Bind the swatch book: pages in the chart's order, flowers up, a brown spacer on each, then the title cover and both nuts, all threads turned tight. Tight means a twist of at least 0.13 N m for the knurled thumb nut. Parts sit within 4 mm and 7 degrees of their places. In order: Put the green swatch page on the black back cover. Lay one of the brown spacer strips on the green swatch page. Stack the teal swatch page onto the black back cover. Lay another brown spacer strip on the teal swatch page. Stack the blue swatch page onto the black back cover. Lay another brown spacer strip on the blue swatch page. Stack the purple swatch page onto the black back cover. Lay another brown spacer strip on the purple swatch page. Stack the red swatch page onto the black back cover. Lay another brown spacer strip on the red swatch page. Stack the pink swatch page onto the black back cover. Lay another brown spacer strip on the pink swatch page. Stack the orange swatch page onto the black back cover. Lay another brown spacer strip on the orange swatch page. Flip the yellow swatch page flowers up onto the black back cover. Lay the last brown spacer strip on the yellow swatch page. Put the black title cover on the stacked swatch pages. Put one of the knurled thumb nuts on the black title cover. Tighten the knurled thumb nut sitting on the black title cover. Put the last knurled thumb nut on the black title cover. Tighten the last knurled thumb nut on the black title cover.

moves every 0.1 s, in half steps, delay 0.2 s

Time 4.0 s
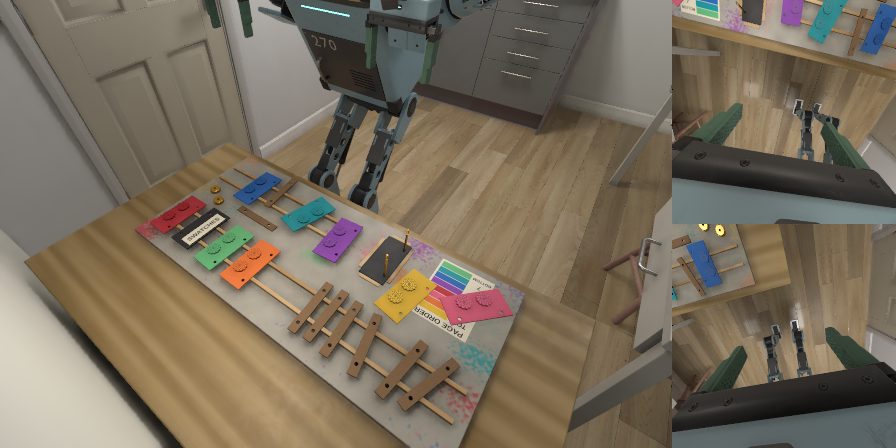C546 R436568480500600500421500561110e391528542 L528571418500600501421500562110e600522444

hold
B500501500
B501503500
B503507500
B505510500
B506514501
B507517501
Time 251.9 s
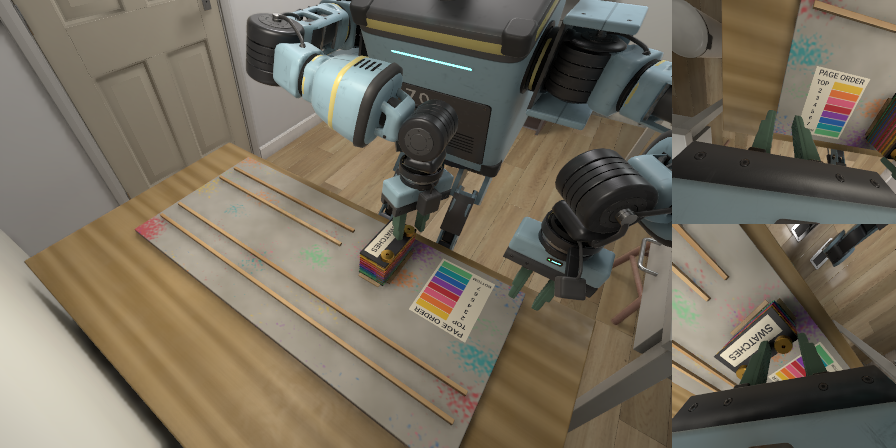C546 R533622363500600500578500562038e472555409 L570619323499600500422500562024e648564334

R500502500500386500500
R500502500501386502500
R500500500501382502500
R500500500503380500500
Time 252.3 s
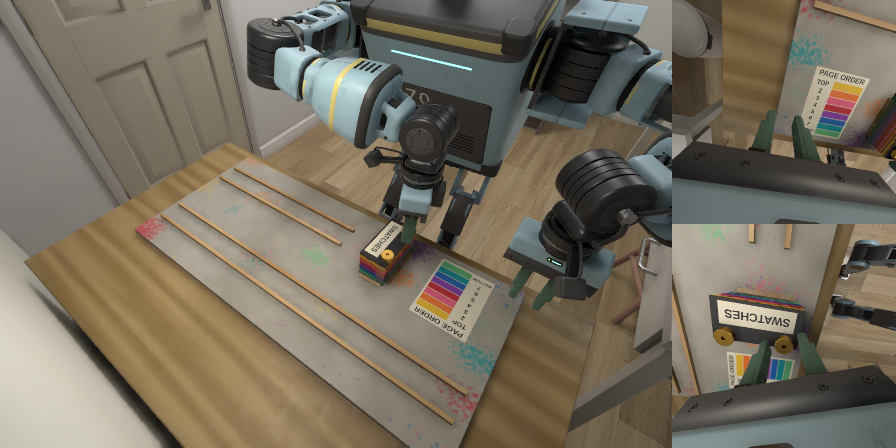C546 R533622363499600500505500600038e472557409 L570619323499600500422500562024e648564334

R498500501503380500500
R500500500500380500500
R500500500500380500500e500498500
R500500500501382502500
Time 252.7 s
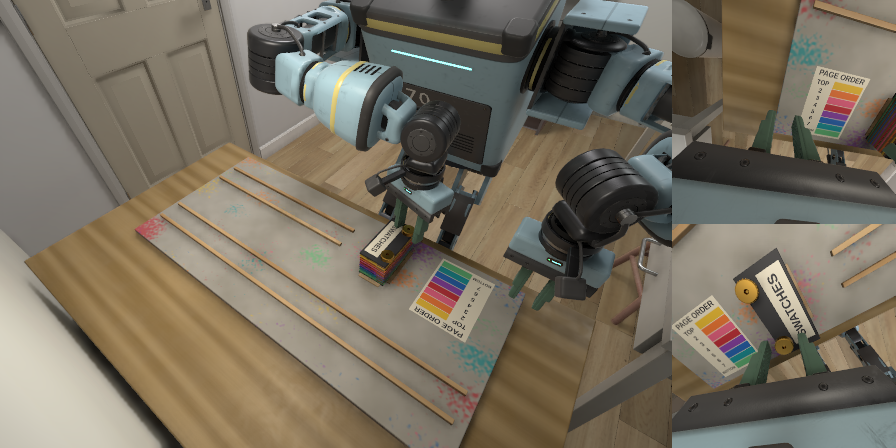C546 R533622363499600500425499566038e471559409 L570619323499600500422500562024e648564334

R500500500501384502500
R500500500500414500479
R499500498500502500500
R500502500500582500500
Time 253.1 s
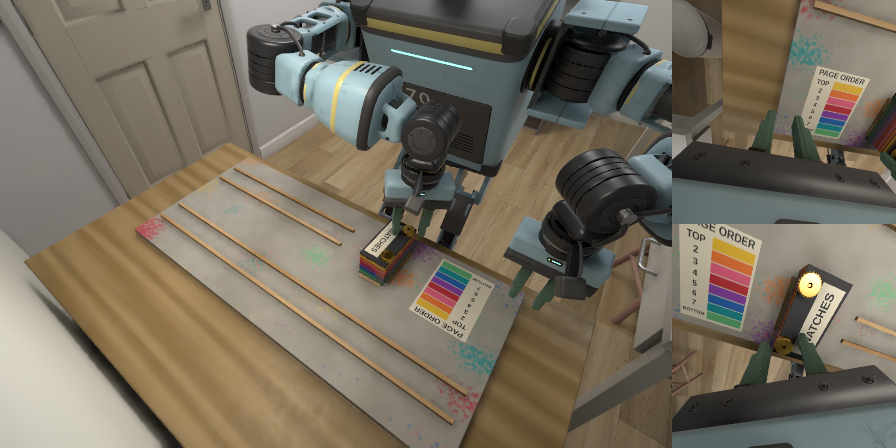C546 R533622364498600499400498495038e471559409 L570619324499600500422500562024e648564334

R500502500500614500500
R500502500499620498500
R500502500499620498500e500492500
R500502500499620498500
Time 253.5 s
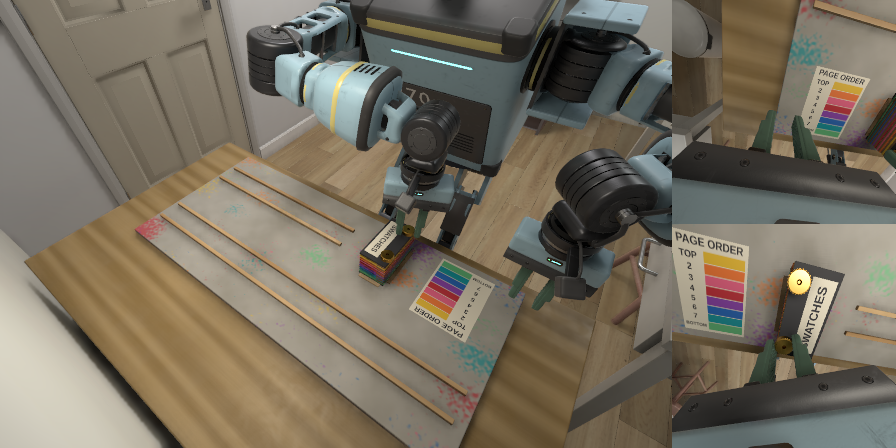C546 R533622363498600500409499542023e471559409 L570619324499600500422500562024e648564334

R500502500499620498500
R502502499499620498500
R502502499497616500500
R502502499497614500500e503486500
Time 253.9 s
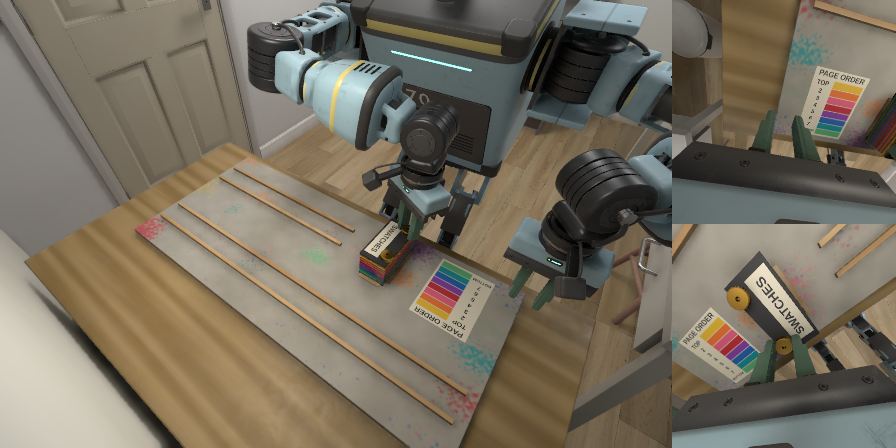C546 R533622364499600501466499594023e471558409 L570619324499600500422500562024e648565334

R502502499497614500500
R502502499497614500500
R500502500497614500500
R500502500499614498500
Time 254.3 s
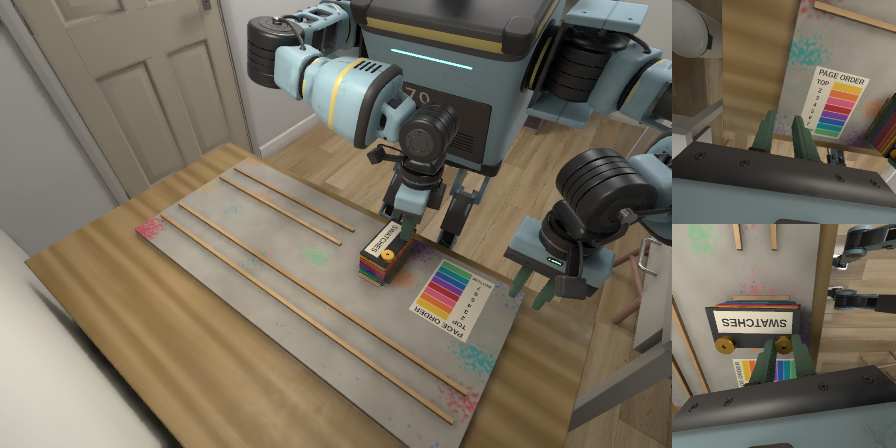C546 R533622364500600501558500581023e472555409 L570619324499600500421500562024e648564334

R502502499499614498500
R502502499498614501500e503486500
R502502499500614500500
R502502499499614498500
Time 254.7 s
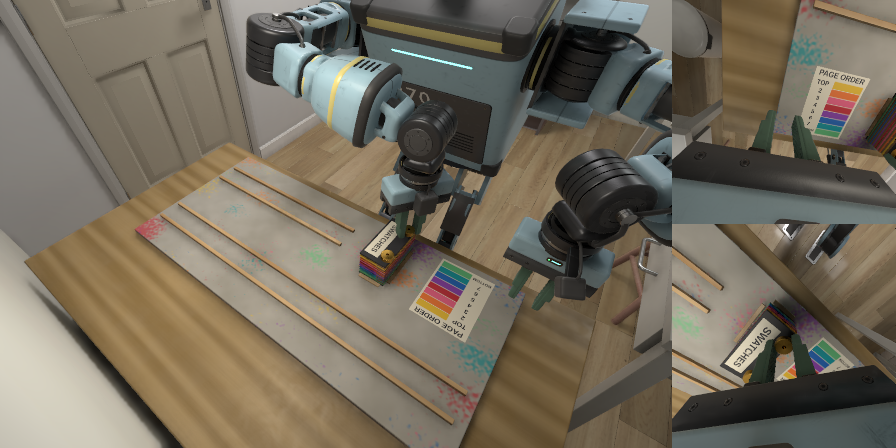C546 R533622364500600500600500509023e472554409 L570619324499600500422500562024e648564334

R500502497497614500500e504480502
R500502497497614500500
R500502497497614500500
R500502497499614498500
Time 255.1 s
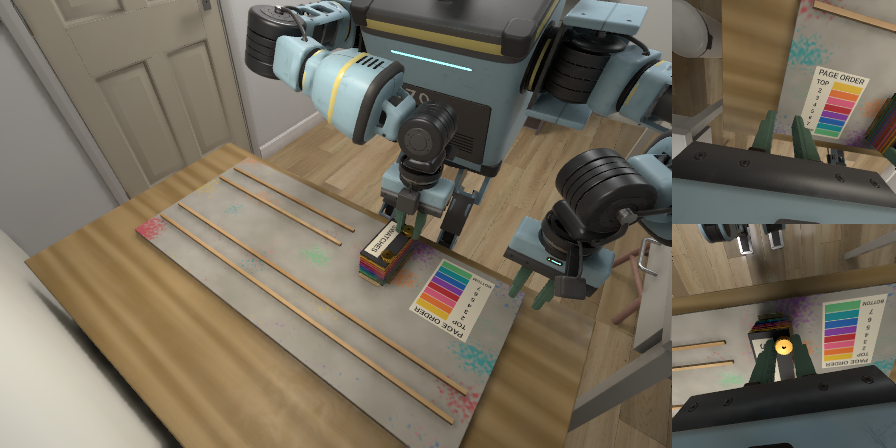C546 R533623364500600499572499431023e473550409 L570618324499600500421500562024e648564334

R500502497499616498500
R500502497497618500500
R500502497497592500500
R500502497497544500500
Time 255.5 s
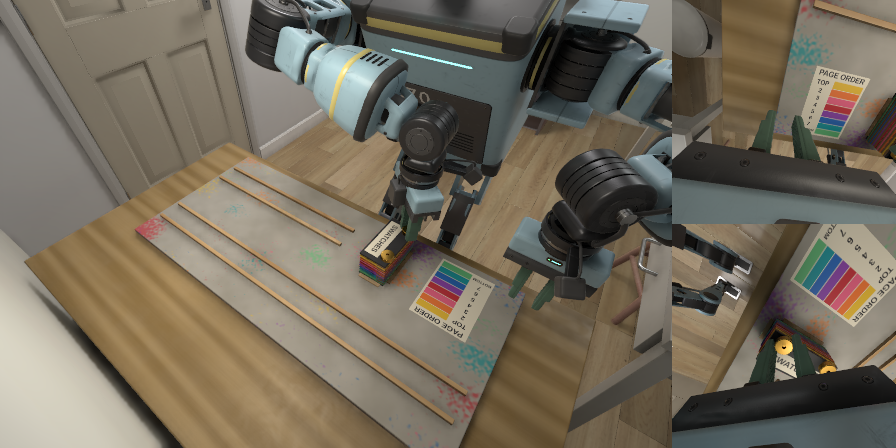C546 R533623364499600499494499400023e474547409 L570619324499600500422500562024e648564334

R500502497497512500500
hold
hold
R500500497498452501516
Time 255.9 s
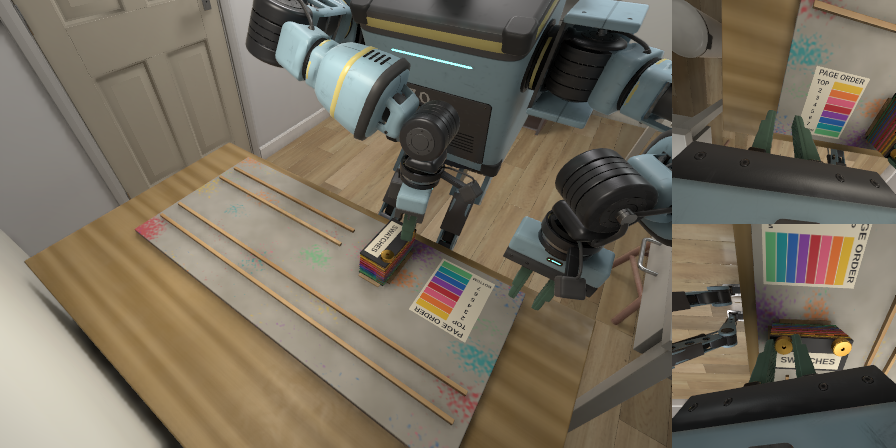C546 R533623364499600499464499407023e474547409 L570619324499600500422500562024e648564334

R500500497500406500500e494506499
R499500498500390500500
R498498501498390501500
R500498500500390500500
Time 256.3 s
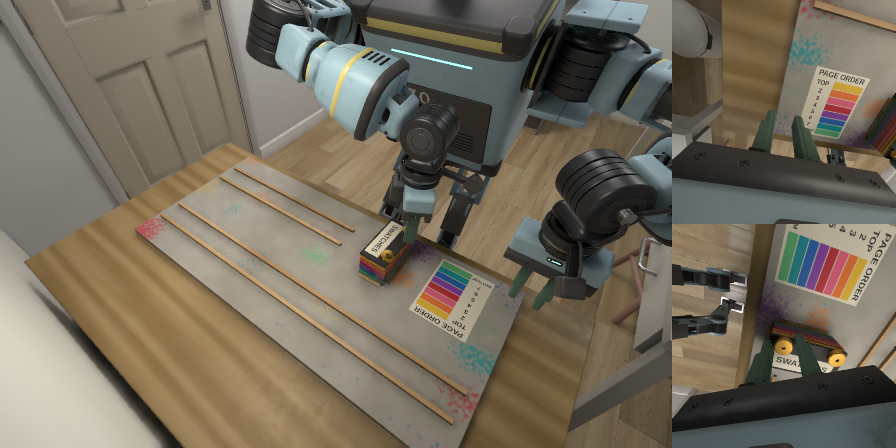C546 R533623363500600499507499400039e474548409 L570619323499600500422500562024e648564334

R500502500500390500500
R500502500500390500500
R501500502501390502500
R501500502501390502500
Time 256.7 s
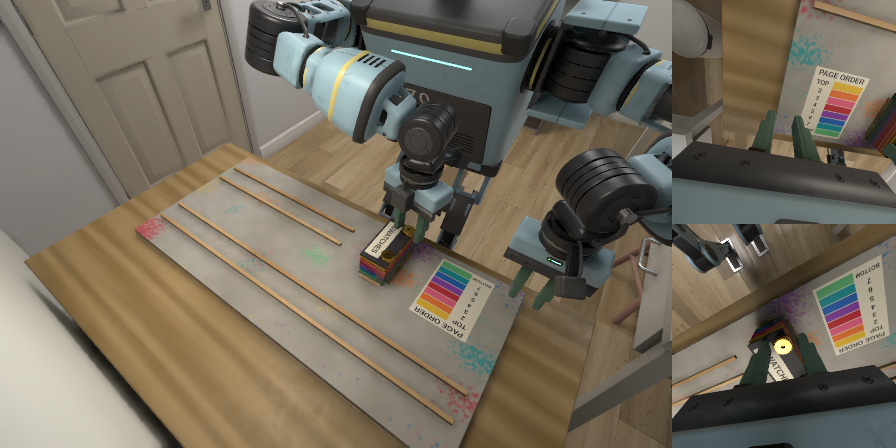C546 R533623363501600499578499438039e472552409 L570619323499600500422500562024e648564334

R500500500500390500500
R499500498500390500500
R500500500501390502500
R501500502501390502500
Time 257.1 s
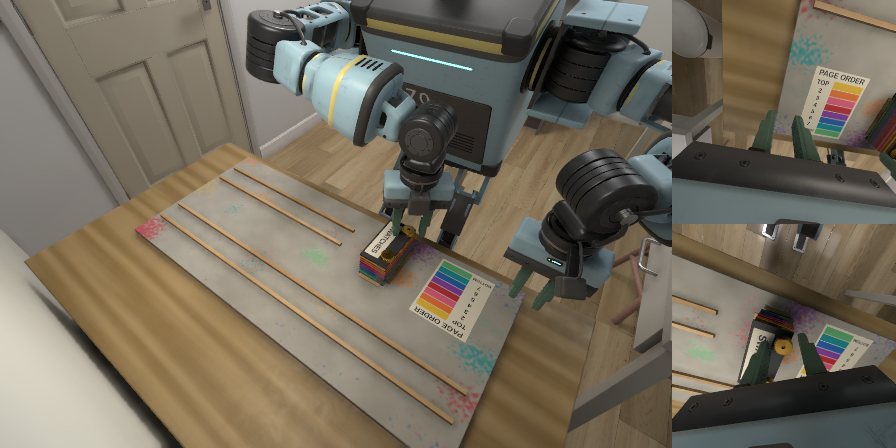C546 R533623363501600499599499515039e471555409 L570619323499600500422500562024e648564334

R500500500500390500500e502502499
R498500501500390500500
R498500501501390502500
R500502500501390502500
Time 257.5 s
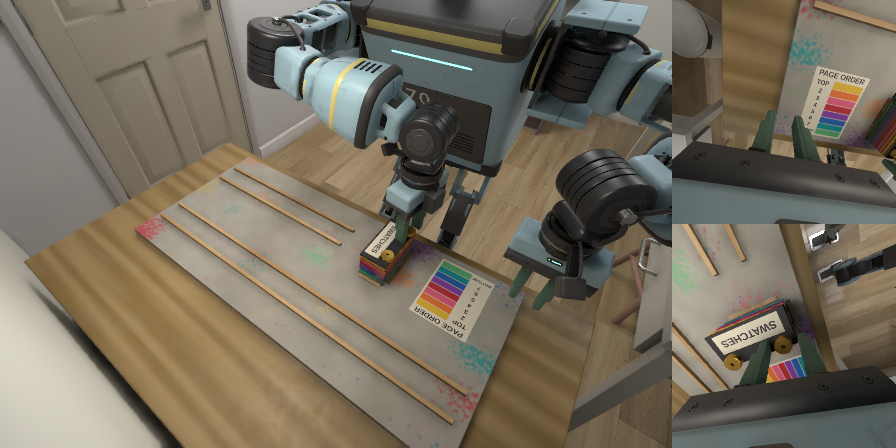C546 R533622363500600500556500583039e471556409 L570619323499600500422500562024e648564334

R502500499502404499478
R500500500502484499500
R500502500500570500500
R500502500498612501500
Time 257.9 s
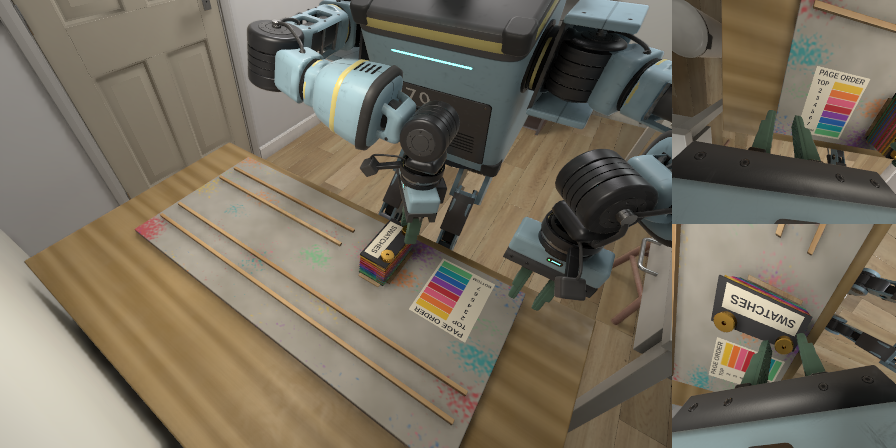C546 R533622363500600500489500599023e471558409 L570619323499600500422500562024e648564334

R500502500500620500500e498490501
R500502500499618498500
R500502500498618501500
R500502500500620500500
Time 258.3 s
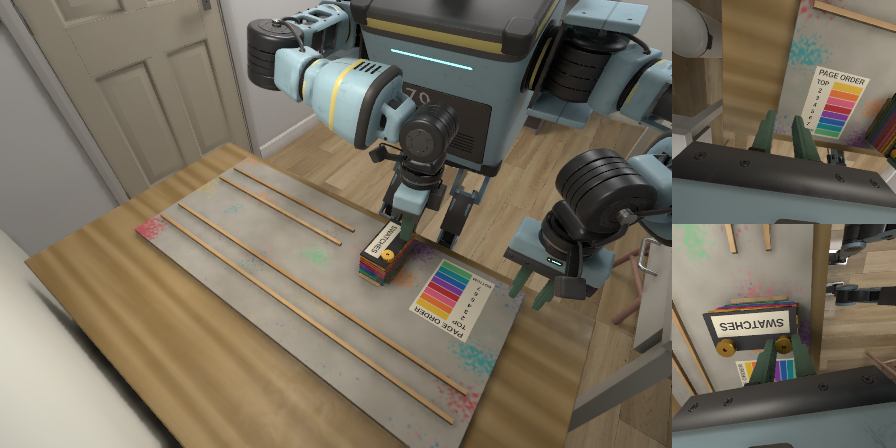C546 R533623363500600500564500577023e471556409 L570619324499600500422500562024e648565334

R500502500499620498500
R500502500497618500500e501484502
R502502499498618501500
R502502499500618500500
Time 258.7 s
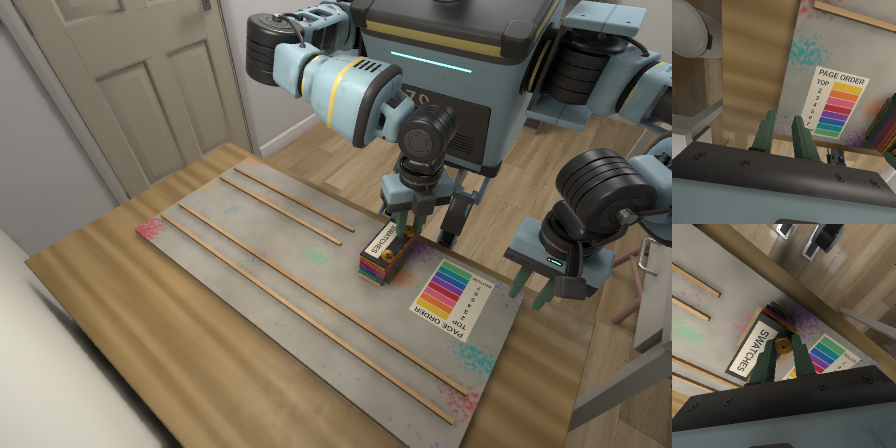C546 R533623363501600500600499498023e472554409 L570619324499600500422500562024e648565334

R502502499499618498500
R500502500497620500500
R502502499497612500500e504482502
R502502499499570498500
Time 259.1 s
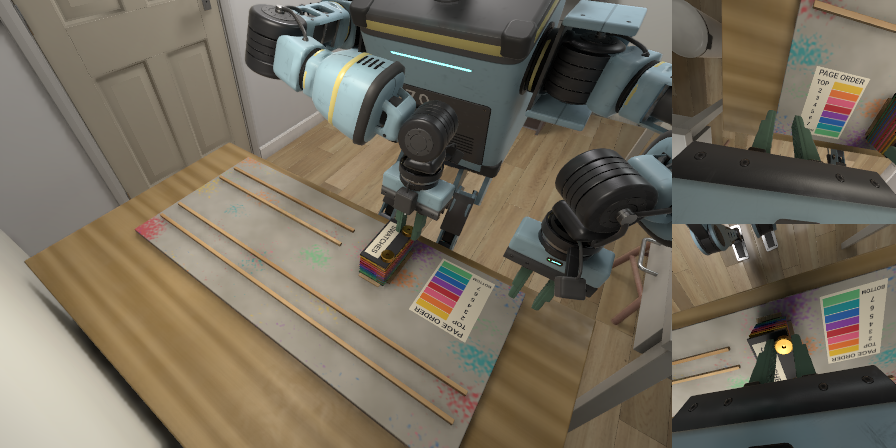C546 R533623363500600499562499421023e473551409 L570619324499600500422500562024e648565334

hold
R502502499499504498500
hold
hold
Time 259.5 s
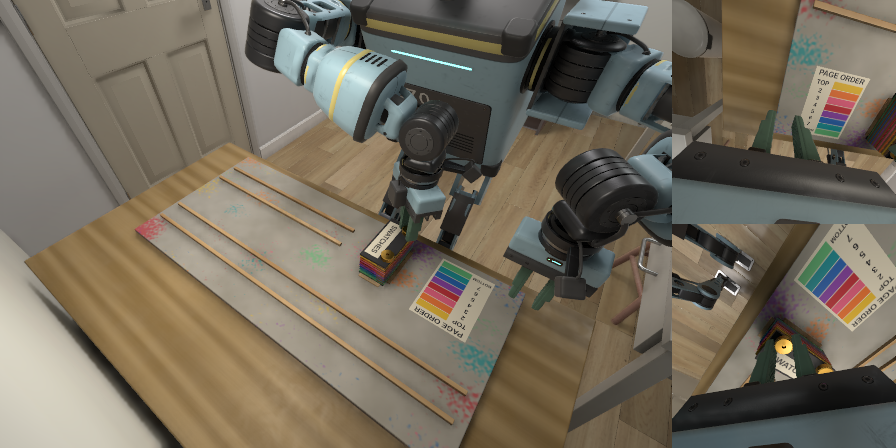C546 R533623364499600499524499403023e473549409 L570619324499600500422500562024e648564334

R502502499500450500516
R502500499500402500500
R500500500500384500500
R499500498500398500479
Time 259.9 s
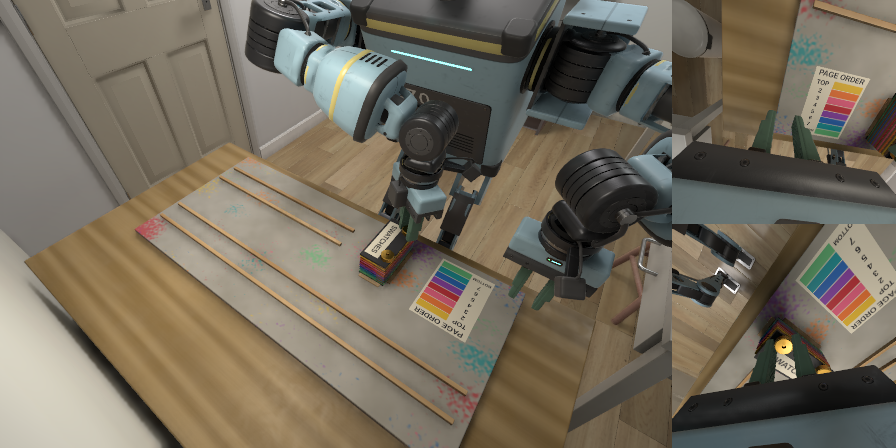C546 R533623363500600499546499411035e473551409 L570619324499600500422500562024e648564334

R500500500500480500500
R500502500499566498500e503488500
R502502499499608498500
R502502499499608498500
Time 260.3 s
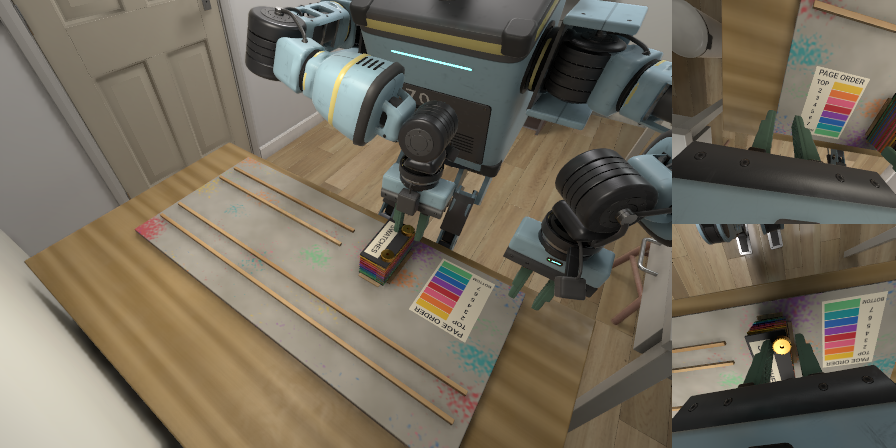C546 R533623363500600499576499435023e472551409 L570619324499600500422500562024e648564334

R502502499500570500500
R504502499500528500494
hold
R502502499499502498500
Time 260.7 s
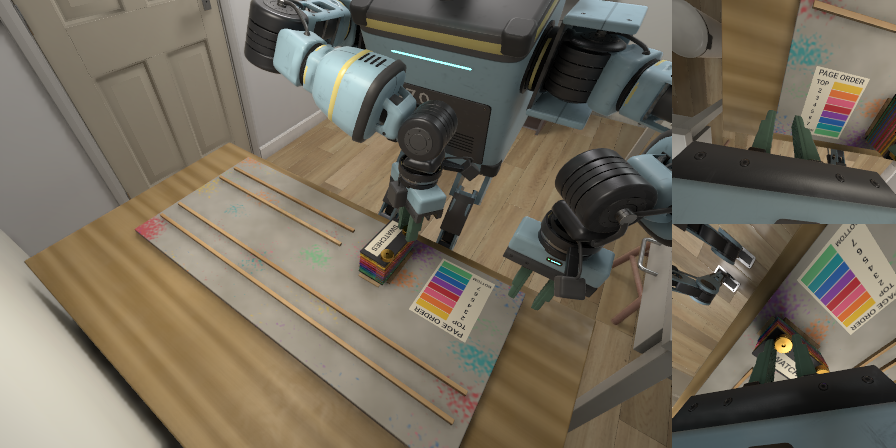C546 R533623364499600499527499404023e473549409 L570619324499600500422500562024e648564334

hold
R500500500500500500500
hold
hold
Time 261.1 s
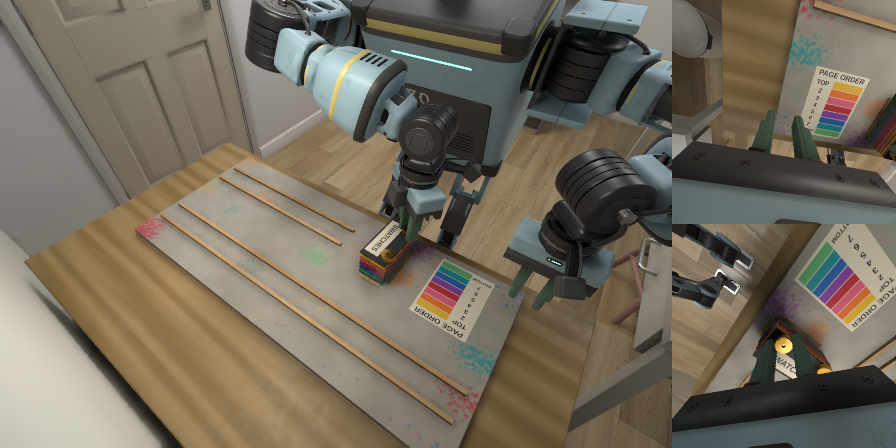C546 R533623364499600499525499403023e473549409 L570619323499600500422500562024e648564334

hold
R500500500500500500516
hold
hold
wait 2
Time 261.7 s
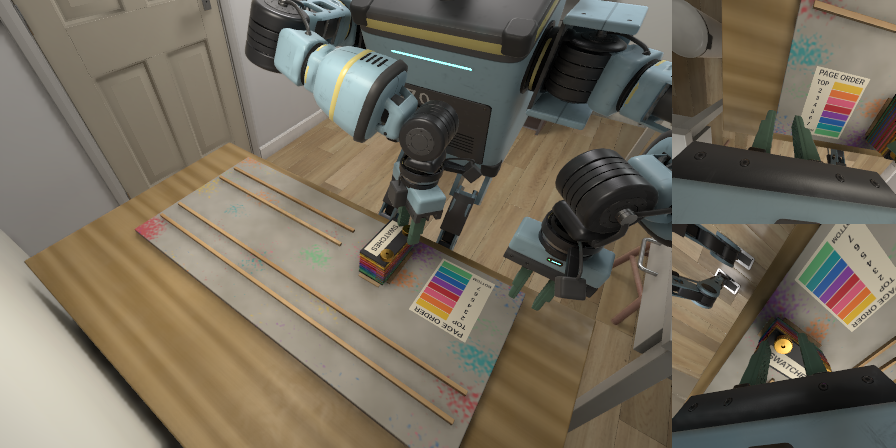C546 R533623364499600499525499403039e473549409 L570619323499600500422500562024e648564334

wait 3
R500488500499502498500
R500472503
R488446517
R475424534
R463412550
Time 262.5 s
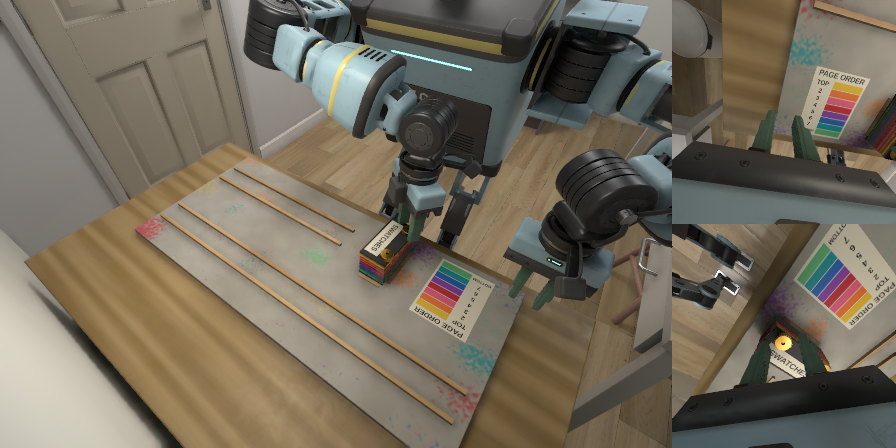C546 R533619364500600498525499403039e471546411 L570619323499600500422500562024e648564334

R455418561
R461446549
R476474531
R491492514
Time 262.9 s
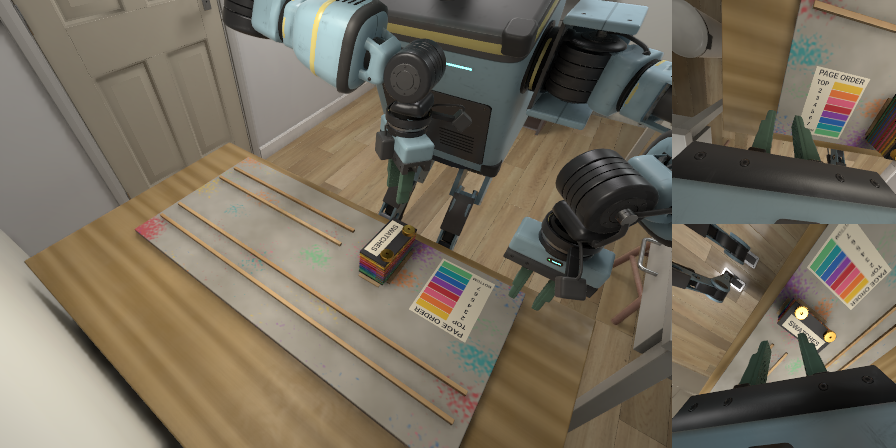C546 R525603374500600498525498403039e463537419 L570619324499600500422500562024e648564334

R498498504
hold
hold
hold
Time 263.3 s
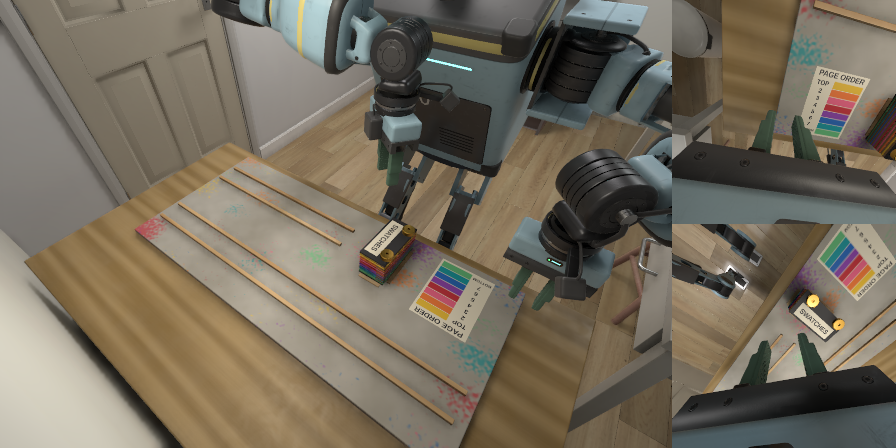C546 R522599378500600498525498403039e459535423 L570619323499600500421500562024e648564334

hold
hold
hold
hold
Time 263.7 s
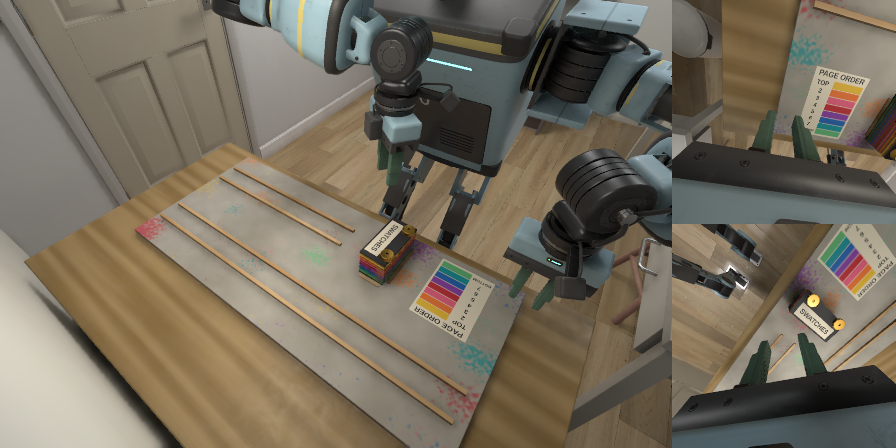C546 R522599378500600498525499403039e459535423 L570619323499600500422500562024e648564334

hold
hold
hold
hold
